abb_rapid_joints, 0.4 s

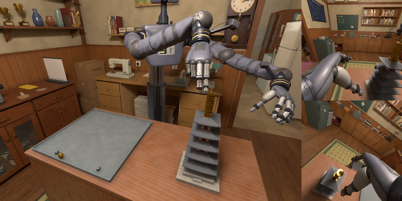R joints 83 6 -57 57 29 -96 74, 730 -88 414, 8 11 -99, 80 -61 0, 96, tips 15 -12 123, 23 103 125, 6 106 126, -10 40 66, -21 39 59. L joints 71 13 -30 17 97 -55 -33, 787 145 293, 3 -70 -71, -93 24 -28, 96, tips 15 12 123, 21 -106 124, 4 -106 125, -13 -107 122, -28 -104 102. Torso joints 805. Base. Camera 1151 -387 580, -88 23 -42, 26 97 -1
T_ROB_R: MoveAbsJ [82.8,6.3,-56.6,57.0,29.2,-96.4,74.3], vmax, fine, tool0;
T_ROB_R: g_MoveTo 96.0;
T_ROB_R: Set_thumb [15.3,-11.9,122.7];
T_ROB_R: Set_index [23.3,102.5,125.4];
T_ROB_R: Set_middle [6.3,106.3,125.5];
T_ROB_R: Set_ring [-9.8,40.1,66.1];
T_ROB_R: Set_little [-21.4,39.0,59.4];
T_ROB_L: MoveAbsJ [70.8,12.5,-30.4,17.2,96.8,-55.2,-33.5], vmax, fine, tool0;
T_ROB_L: g_MoveTo 96.0;
T_ROB_L: Set_thumb [15.1,12.0,123.1];
T_ROB_L: Set_index [21.1,-105.7,124.2];
T_ROB_L: Set_middle [4.0,-106.2,125.3];
T_ROB_L: Set_ring [-12.5,-106.9,121.5];
T_ROB_L: Set_little [-28.1,-104.4,102.2];
Set_torso [804.7];
Set_base [0.0,0.0,0.0];

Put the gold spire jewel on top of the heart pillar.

T_ROB_R: MoveAbsJ [80.7,12.2,-55.1,65.2,30.0,-99.1,73.8], vmax, fine, tool0;
T_ROB_R: g_MoveTo 71.9;
T_ROB_R: Set_thumb [15.3,6.0,124.7];
T_ROB_R: Set_index [23.3,92.6,125.3];
T_ROB_R: Set_middle [6.3,94.3,125.5];
T_ROB_R: Set_ring [-9.9,40.1,65.7];
T_ROB_R: Set_little [-20.7,39.1,58.9];
T_ROB_L: MoveAbsJ [70.6,12.6,-30.5,17.6,96.7,-55.1,-33.2], vmax, fine, tool0;
